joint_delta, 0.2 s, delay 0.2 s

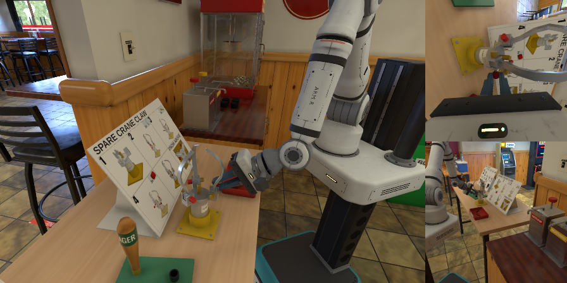R joints -29 32 128 -102 48 65, 568 92 1028, 68 -46 -58, 48 -31 82, 13. Torso joints 605. Base. Camera 751 558 1423, -29 -84 -46, -95 32 1

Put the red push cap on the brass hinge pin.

R495505488511500490488 B500500500
